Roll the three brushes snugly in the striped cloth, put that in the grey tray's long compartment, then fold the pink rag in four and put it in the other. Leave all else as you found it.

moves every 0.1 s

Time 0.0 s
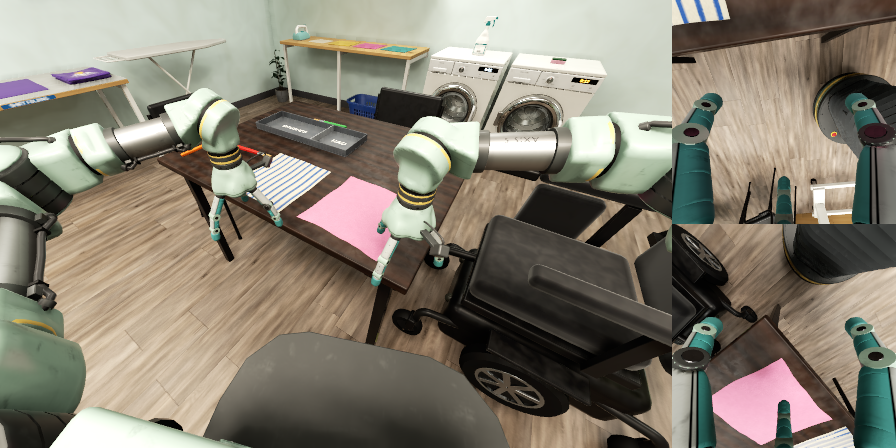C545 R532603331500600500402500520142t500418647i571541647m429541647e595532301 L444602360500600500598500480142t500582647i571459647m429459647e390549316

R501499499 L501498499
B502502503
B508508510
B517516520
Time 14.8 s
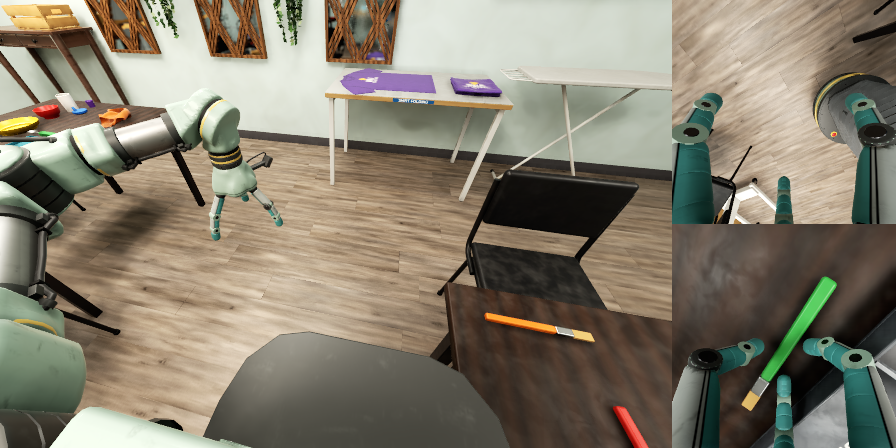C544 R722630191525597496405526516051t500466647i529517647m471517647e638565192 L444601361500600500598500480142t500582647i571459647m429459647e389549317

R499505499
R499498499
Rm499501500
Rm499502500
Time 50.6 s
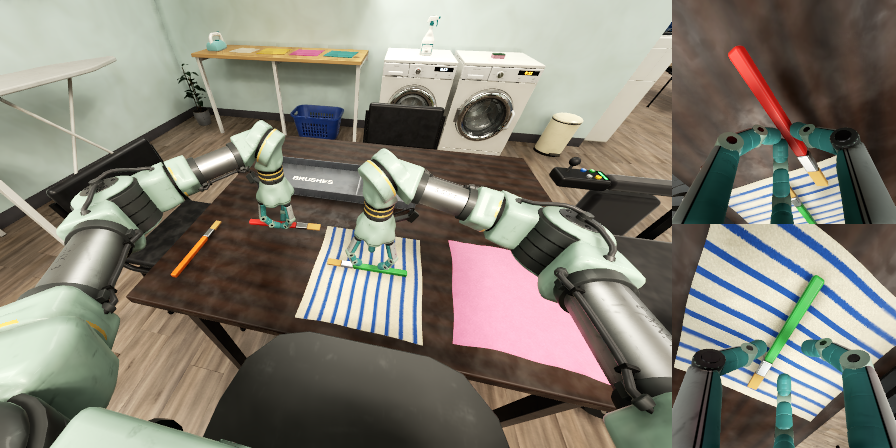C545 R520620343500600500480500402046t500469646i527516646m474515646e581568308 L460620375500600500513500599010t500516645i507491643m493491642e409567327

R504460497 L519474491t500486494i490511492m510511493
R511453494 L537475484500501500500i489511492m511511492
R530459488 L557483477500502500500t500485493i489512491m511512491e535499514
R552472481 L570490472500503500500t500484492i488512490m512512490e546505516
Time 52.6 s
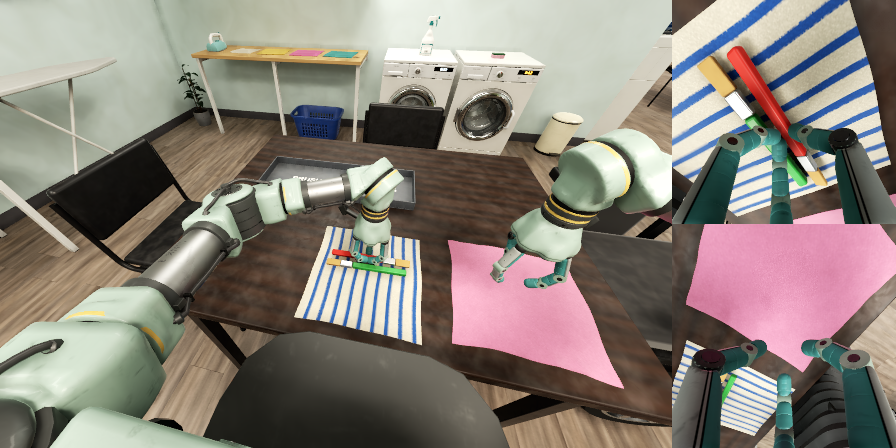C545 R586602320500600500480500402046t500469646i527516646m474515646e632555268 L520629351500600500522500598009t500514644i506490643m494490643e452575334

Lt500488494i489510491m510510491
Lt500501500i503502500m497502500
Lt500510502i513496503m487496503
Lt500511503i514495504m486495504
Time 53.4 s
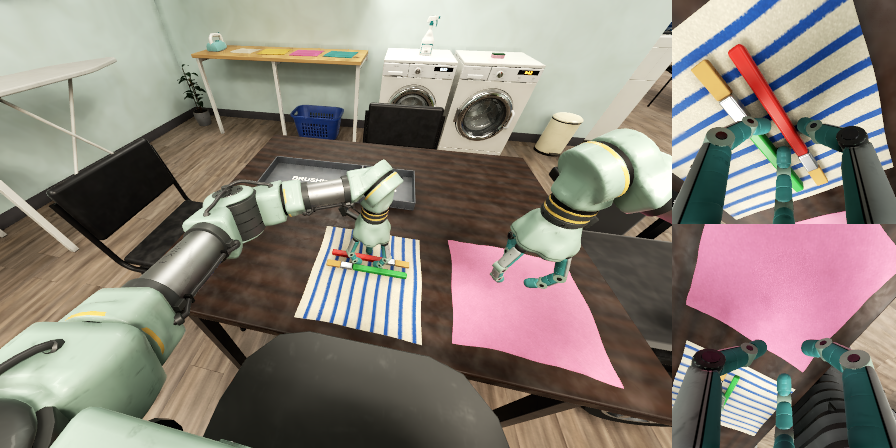C545 R586602320500600500480500402046t500469646i527516646m474515646e632555268 L520630351500600500522500598035t500526647i522487647m478487647e452576333

L499498499
L499497499t500502500i502499500m498499500
L499496499
L499495499t500503500i502498500m497498500
L499494499
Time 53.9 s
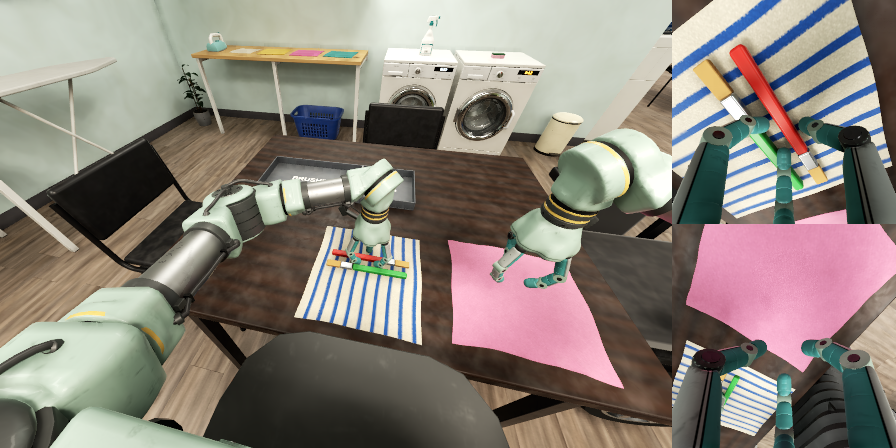C545 R586602320500600500480500402046t500469646i527516646m474515646e632555268 L520629351500600500522500598040t500528647i524486647m476486647e452575334

L499492499t500503500i503499500
L499488499m499499500
L499484499
L499482499
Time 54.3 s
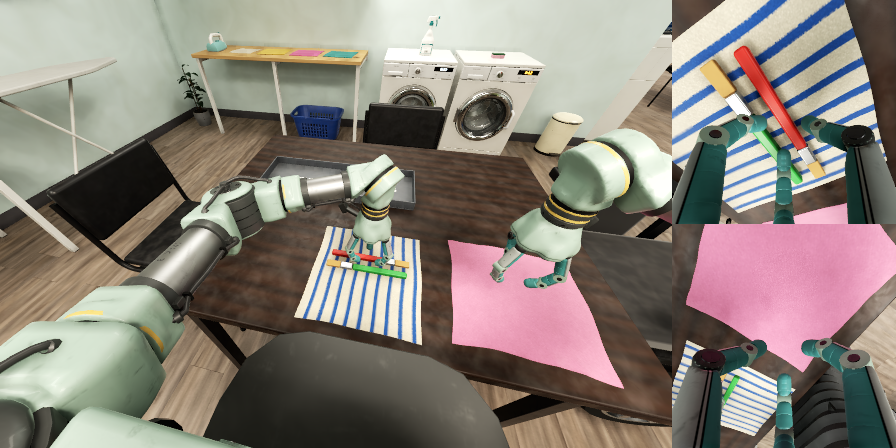C545 R586602320500600500480500402046t500469646i527516646m474515646e632555268 L520627351500600500522500598046t500531647i527485647m474485647e452573334

L499481499
L499483499
L499486500
hold
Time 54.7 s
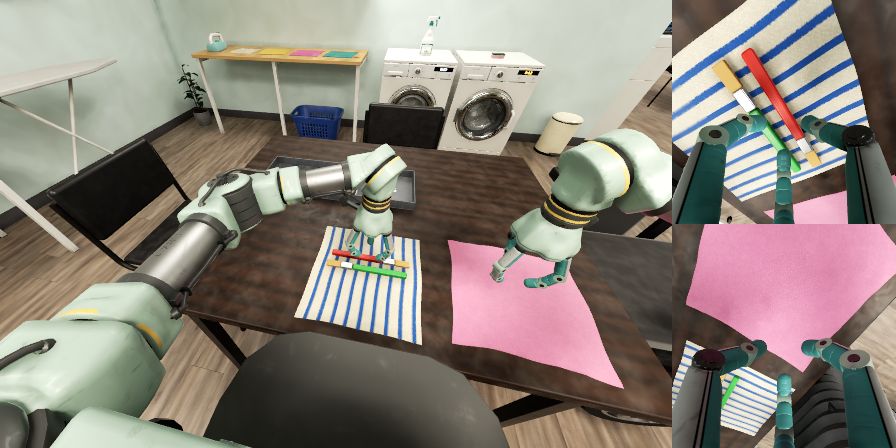C545 R586602320500600500480500402046t500469646i527516646m474515646e632555268 L520621351500600500522500598046t500531647i527485647m474484647e452570335

L499495499
hold
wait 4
R498498499 L498499499
R497498499 L497499500
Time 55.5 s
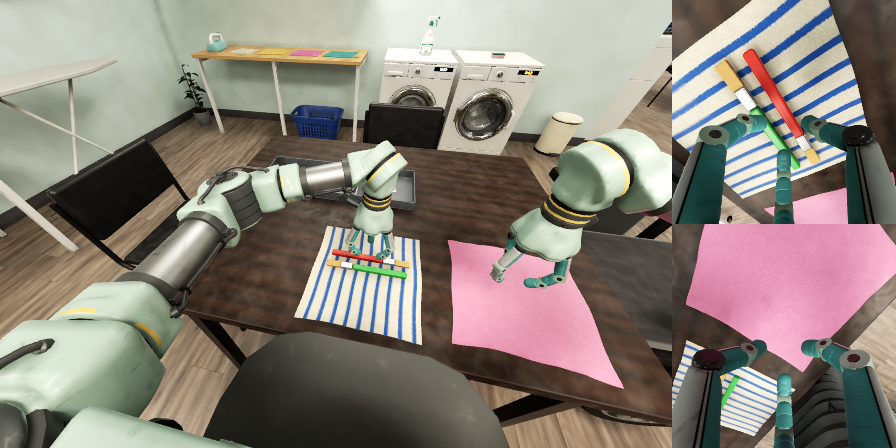C545 R586602320500600500480500402046t500469646i527516646m474515646e632555268 L520620351500600500522500598046t500531647i527485647m473484647e452569335

hold
hold
hold
hold
L497488499
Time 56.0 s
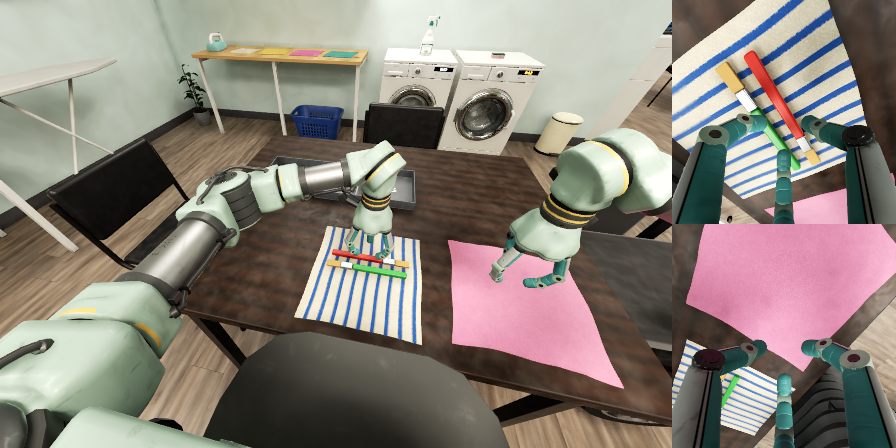C545 R586602320500600500480500402046t500469646i527516646m474515646e632555268 L520621351500600500522500598046t500531647i527485647m473484647e451569335

L492479499500498500500t500503500i502498500m497499500
L476473501500492500500
L457476503500483500500
L436483505500475500500
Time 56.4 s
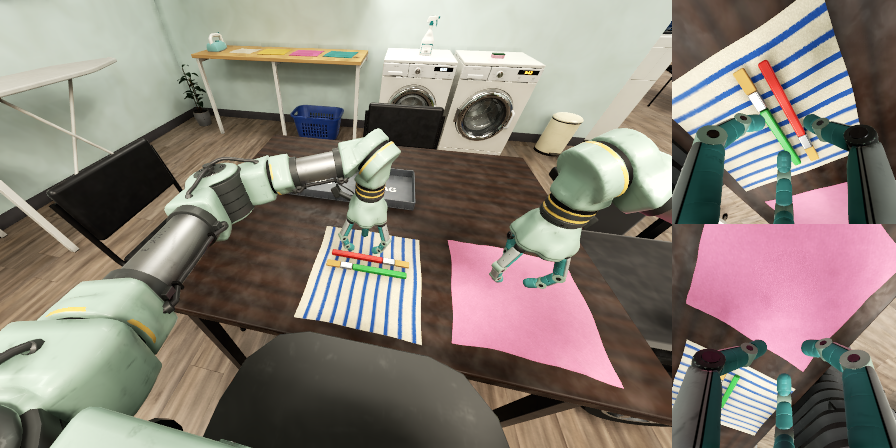C545 R586602320500600500480500402046t500469646i527516646m474515646e631555268 L514614352500600500515500599051t500534647i529483647m471483647e446565336

L423490507500471500500
L416496507500468500500
L415498507500468500500
L415499506500467501500
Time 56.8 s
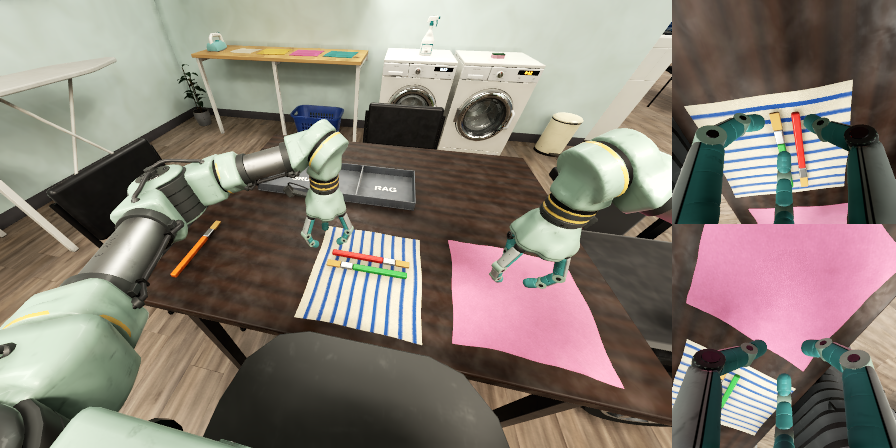C545 R586602320500600500480500402046t500469646i527516646m474515646e632555268 L490612354500600501481500598052t500534647i529483647m471483647e424566333

L415499506500467501500
L414499507500467501500e436505471
L414499507499467500500
L414499507499468500500
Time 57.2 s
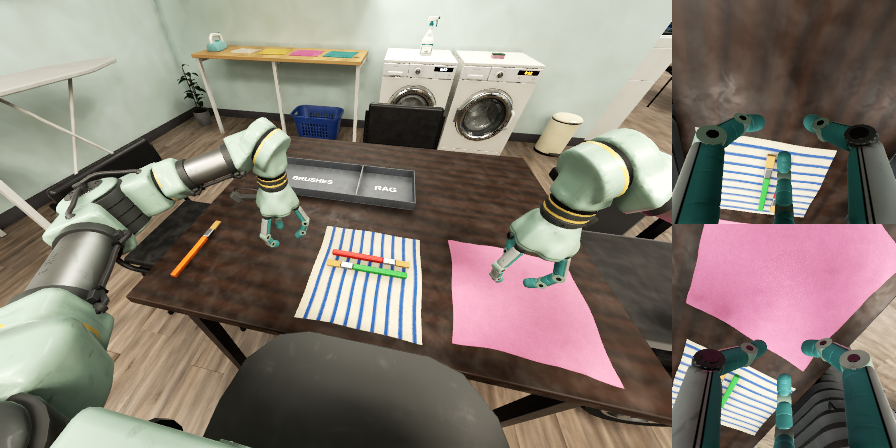C545 R586602320500600500480500402046t500469646i527516646m474515646e632555268 L463612357500600500448500585052t500534647i529483647m471483647e402567324

L414498507500468500500
L414498507500468500500
L415498506500467500500
L415499506500467500500
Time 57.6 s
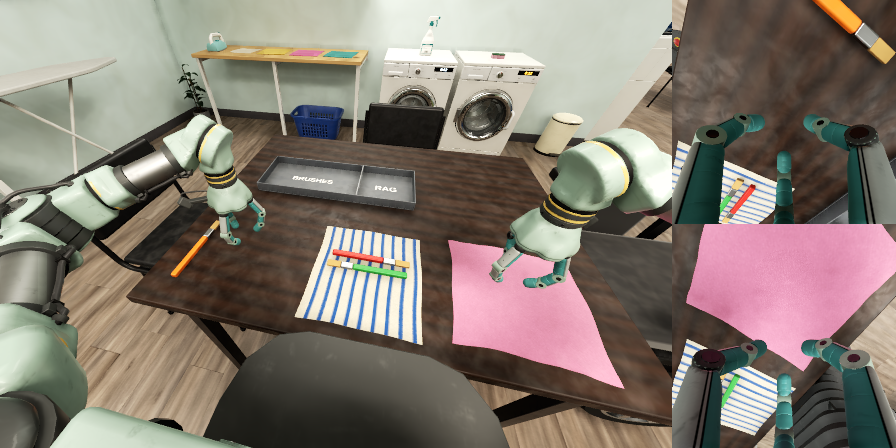C545 R586602320500600500480500402046t500469646i527516646m474515646e632555268 L436612360500600500421500561052t500534647i529483647m471483647e385566312

L417499506500468501500
L425503506500470501500
L436507505500473501500
L454516503500481501500
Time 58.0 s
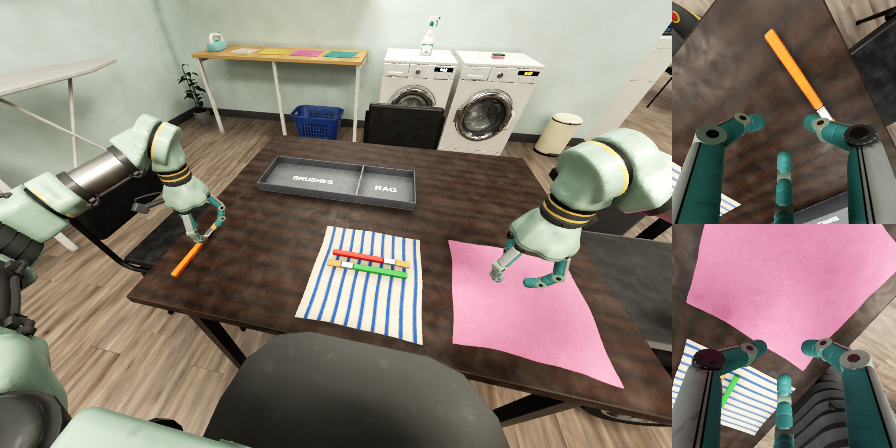C545 R586602320500600500480500402046t500469646i527516646m474515646e632555268 L411613362500600500405500531052t500534647i529483647m471483647e376565302

L469522502501489501500
L484526501
L492524500501498500500
L497516499
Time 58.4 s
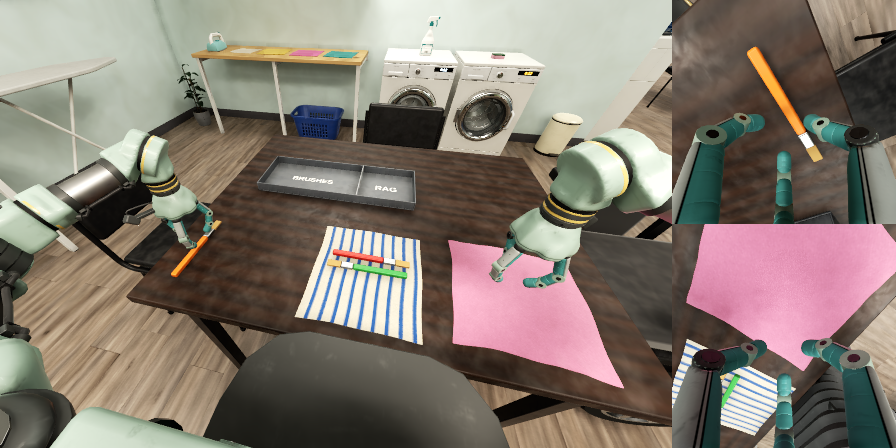C545 R586602320500600500480500402046t500469646i527516646m474515646e632555268 L403621363500600500402500522052t500534647i529483647m471483647e374568299

hold
L500501499500500500500
L501499499
hold
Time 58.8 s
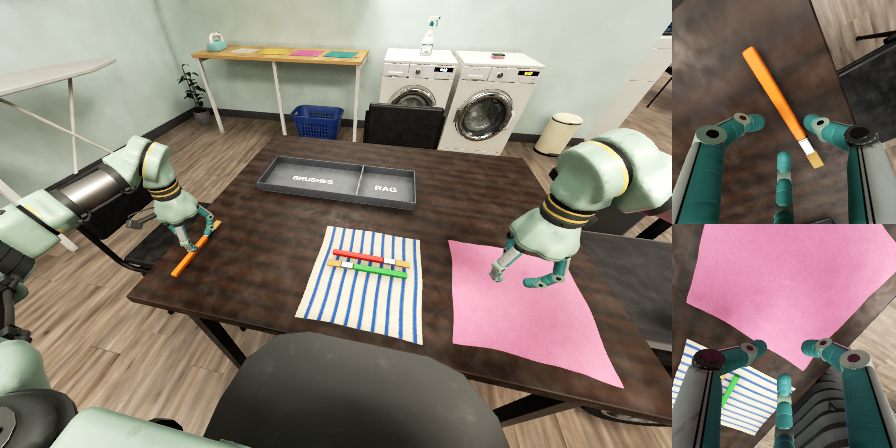C545 R586602320500600500480500402046t500469646i527516646m474515646e632555268 L403623363500600500402500522052t500534647i529483647m471483647e374569298

hold
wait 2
L502498499
hold
hold
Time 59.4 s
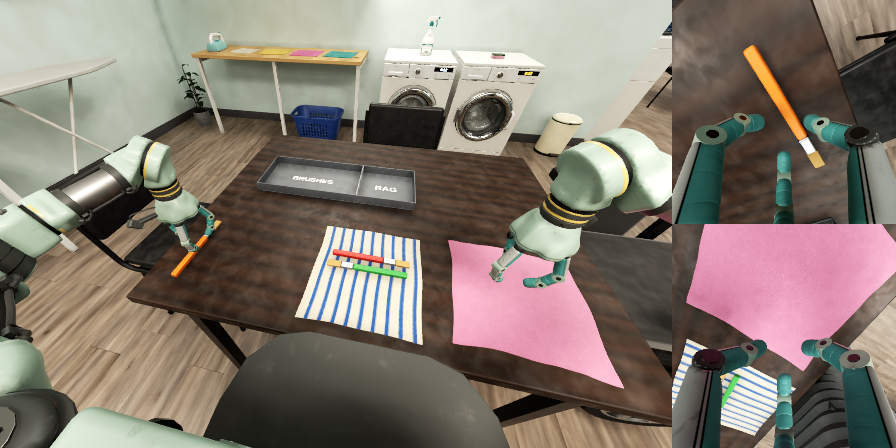C545 R586602320500600500480500402046t500469646i527516646m474515646e632555268 L403623363500600500402500522052t500534647i529483647m471483647e374569299

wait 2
L498504500
L497510502
L496515502
L497515502
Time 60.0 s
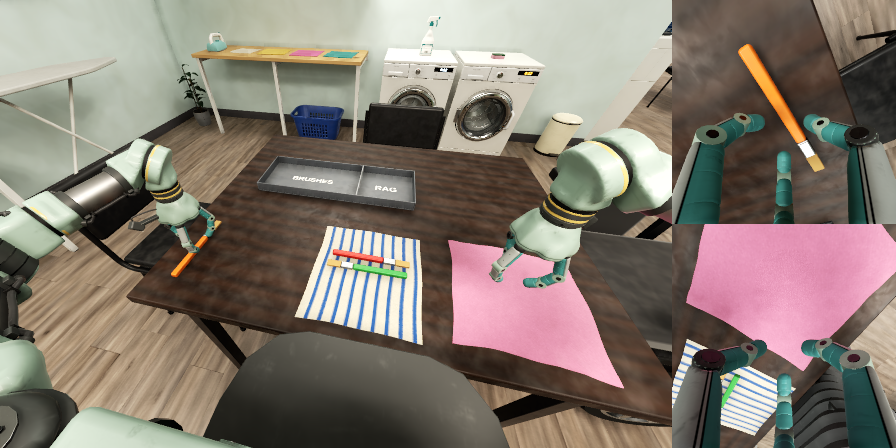C545 R586602320500600500480500402046t500469646i527516646m474515646e632555268 L402626364500600500402500522052t500534647i529483647m471483647e374570299

L498514500
L500512499t500498499i498501499m502501499
L500509499t500495498i494504498m506503498
L501505499t500499500i499501500m501500500
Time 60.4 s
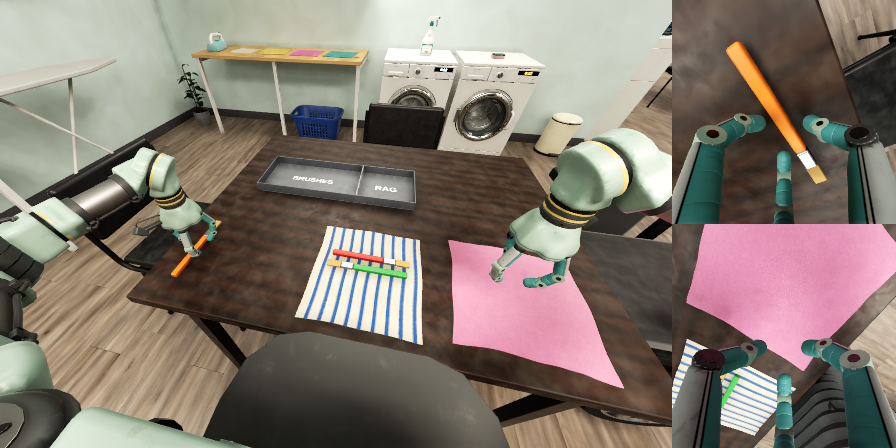C545 R586602320500600500480500402046t500469646i527516646m474515646e632555268 L402630364500600500402500522047t500532646i527484646m473484646e375572298

Lt500496499i494503498m506503498
L501500499t500501501i502499501m499499501
hold
Lt500499501i501500501m499500501
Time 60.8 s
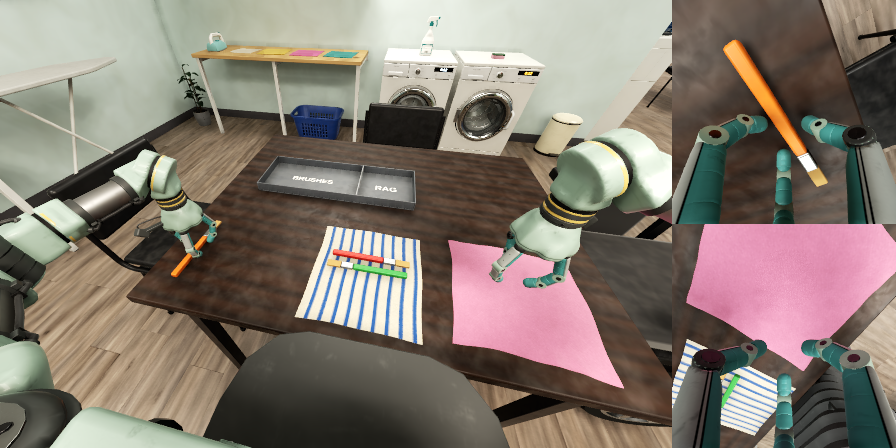C545 R586602320500600500480500402046t500469646i527516646m474515646e632555268 L402631364500600500402500522045t500531647i526485647m474485646e375572298

Lt500496499i494503498m505503498
Lt500497500i497502500m503502500
Lt500494498i493504498m507504498
Lt500485494i483510492m517510492
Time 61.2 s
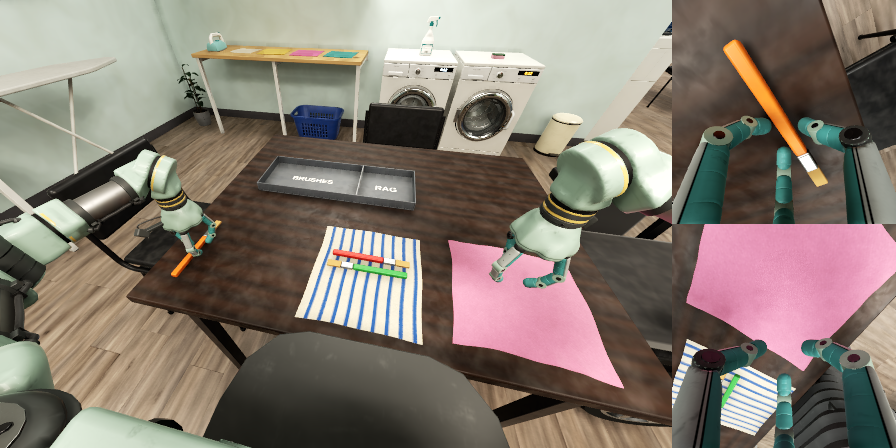C545 R586602320500600500480500402046t500469646i527516646m474515646e632555268 L402631364500600500402500522032t500525645i520488645m480488645e375572298

Lt500497499i496502499m504502499
Lt500494498i492505497m508505497
Lt500488495i487508493m513508493
Lt500482491i481512487m519512487
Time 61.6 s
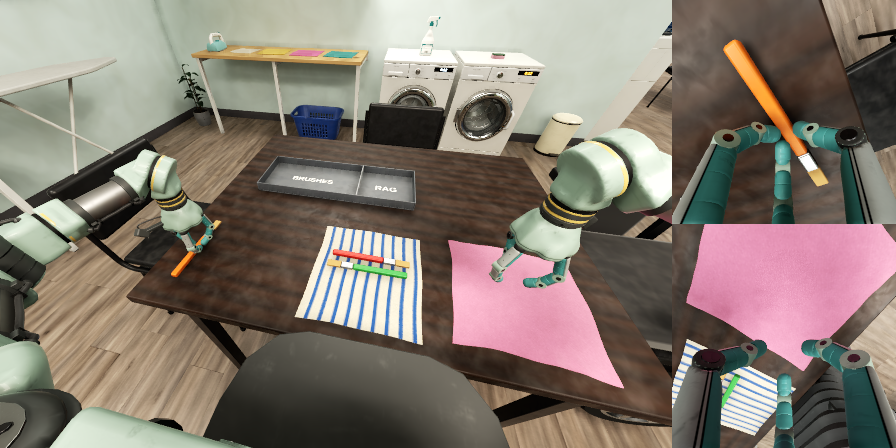C545 R586602320500600500480500402046t500469646i527516646m474515646e632555268 L402631364500600500402500522011t500520644i507493640m493493640e375572299

L500499499t500478488i479514484m520513484
L500500499t500481490i487512490m513512490
Lt500477487i481515483m519515483
Lt500476485i480516481m520516481
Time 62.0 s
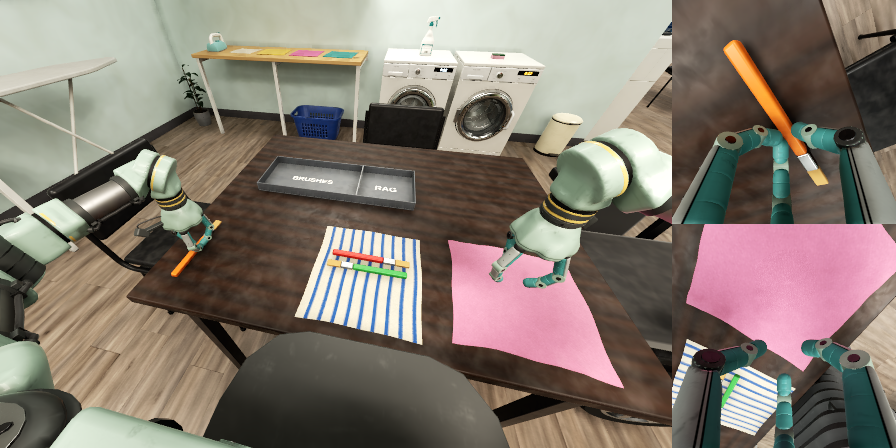C545 R586602320500600500480500402046t500469646i527516646m474515646e632555268 L402631364500600500402500522009t500518643i506492640m494492640e375572299

Lt500473484i477518479m523518479
hold
Li477518478
hold
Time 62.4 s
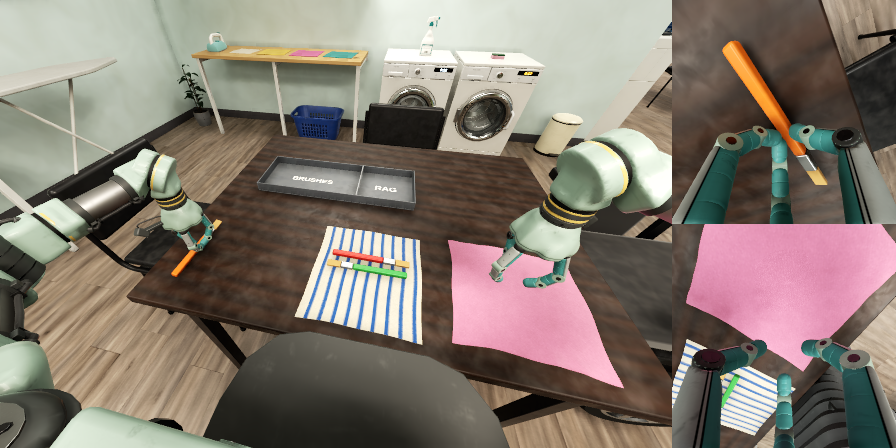C545 R586602320500600500480500402046t500469646i527516646m474515646e632555268 L402630364500600500402500522008t500515642i505491641m495491641e375572299

Lm523519477
hold
hold
Lm523520477
L500498499t500477486
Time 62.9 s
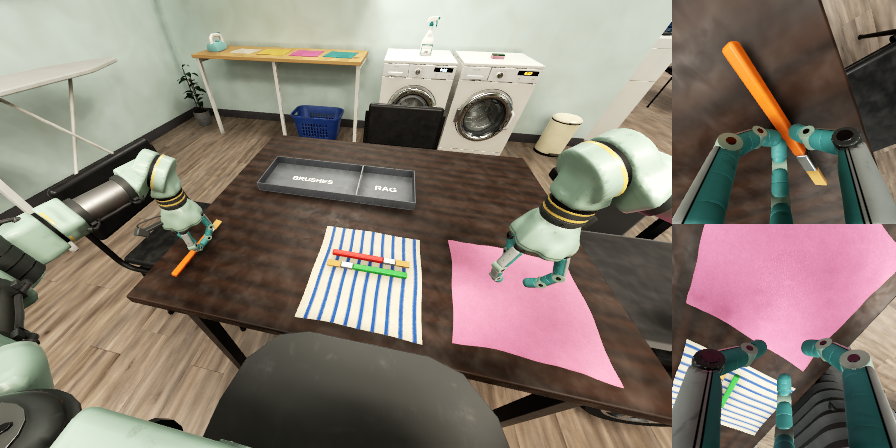C545 R586602320500600500480500402046t500469646i527516646m474515646e632555268 L402630364500600500402500522008t500515642i505491641m495490641e375572299

L500491499
L500483499
L500475499t500479488i478519479m521519480
L500473498t500483491i482517483m517517484
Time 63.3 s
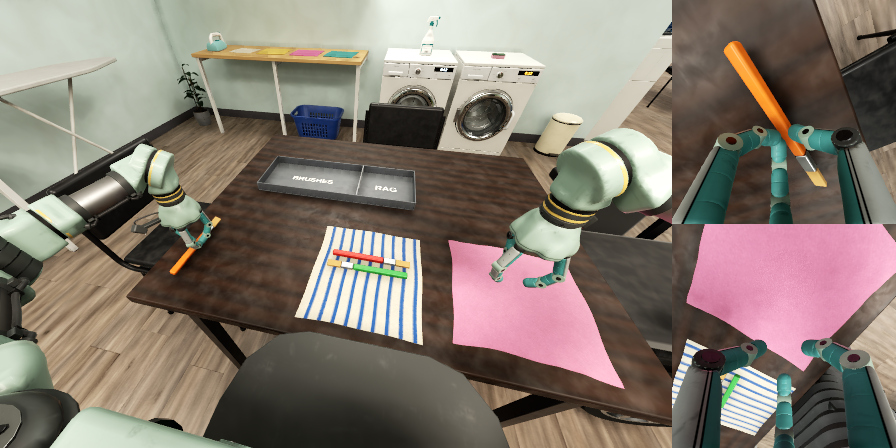C545 R586602320500600500480500402046t500469646i527516646m474515646e632555268 L402627364500600500402500522008t500514642i505490642m495490641e375570299

L500476498t500486493i486515487m513514488
L500482499t500490496i490512491m508512492
Lt500494498i495509495m504509495
Lm504509495
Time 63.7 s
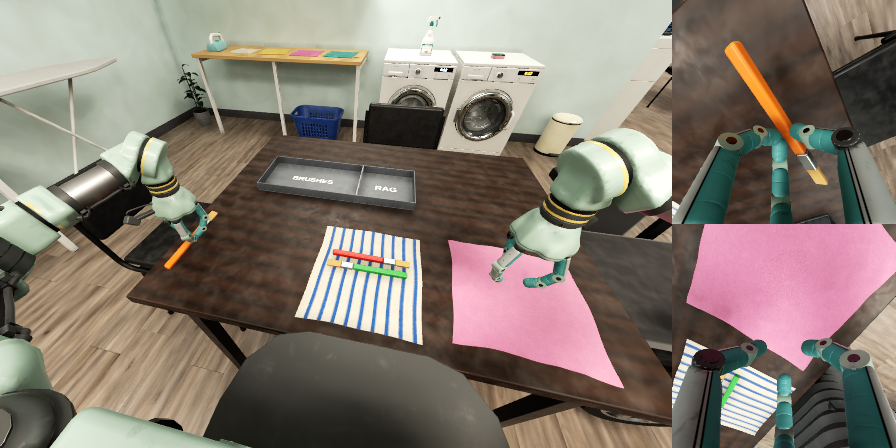C545 R586602320500600500480500402046t500469646i527516646m474515646e632555268 L402621364500600500402500522009t500516643i506491642m494491642e374568299

hold
Lt500491496m506509495
Lt500487495i491510493m509510493
L501496499t500486494i490511492
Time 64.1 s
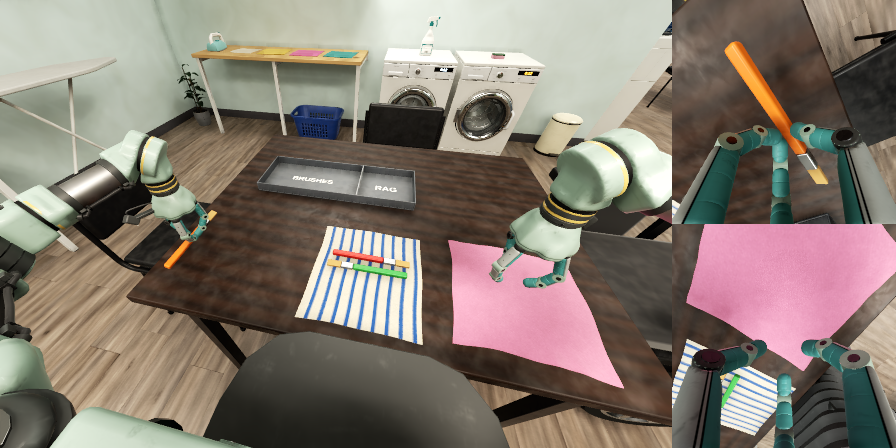C545 R586602320500600500480500402046t500469646i527516646m474515646e632555268 L402621364500600500402500522009t500517644i506491642m494491642e374568299

L503488499t500485494i489512492m511512492
L507479499500501500500t500485493i488512491m512512491
L523474498500508500500t500484492i487513489m513513489
L542475497500516500500
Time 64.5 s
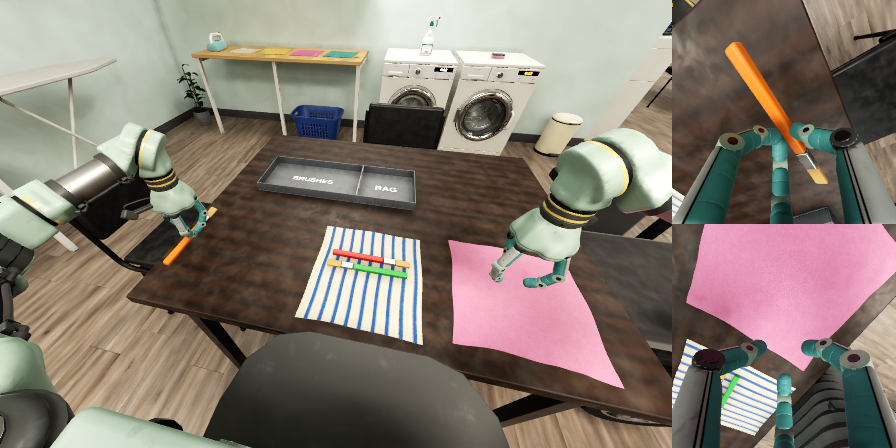C545 R586602320500600500480500402046t500469646i527516646m474515646e632555268 L404616364500600500403500523009t500516644i506491643m494491643e375566300

L562483496500524500500t500483491i485514487m514514487
L576490496500529500500t500482490i485515486m515514486
L582496496500531500500t500481490i484515486m516515486
L585497496500532500500i483516485m517515485
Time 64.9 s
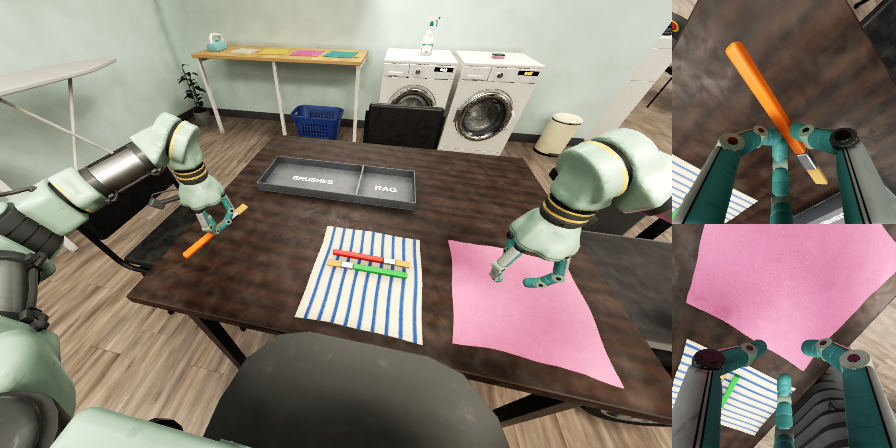C545 R586602320500600500480500402046t500469646i527516646m474515646e632555268 L425612363500600500413500550008t500516644i506491643m494491643e382565309

L585498495500532500500t500480489i482516484m518516484e546505539
L585498495500532500500t500480488i481517482m518517483e550505538
L585499495500532500500t500479488m519517482e556503538
L585499495500532500500e560501536
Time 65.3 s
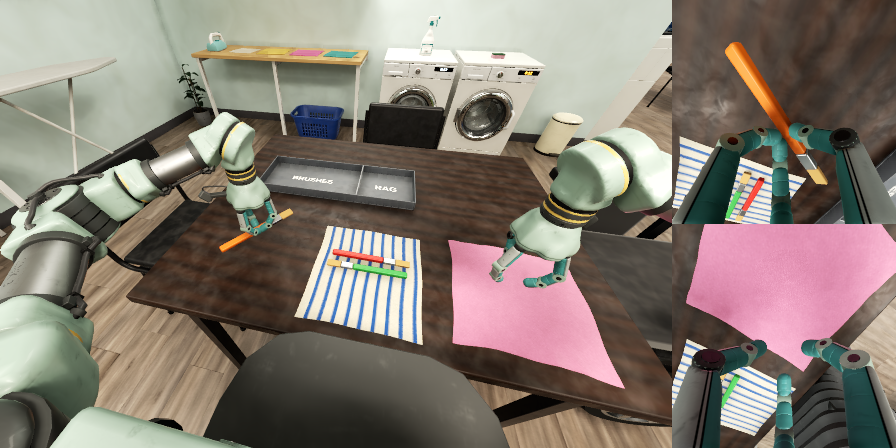C545 R586602320500600500480500402046t500469646i527516646m474515646e632555268 L452612362500600500436500577008t500515644i506491643m494491643e397566320

R500499499 L585499496500532500500e563500533
L585499496500532500500
L585498496500532499500
L585498495500532499500
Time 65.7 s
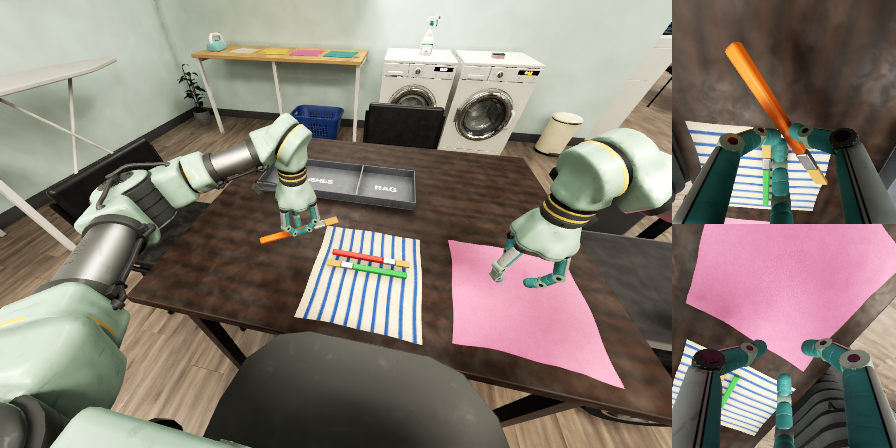C545 R586602320500600500480500402046t500469646i527516646m474515646e632555268 L479612361499600500467500594008t500515644i506491643m494491643e417565331

L584498495500532499500
L583499495500531499500
L579500495501530500500
L572501496501528500500
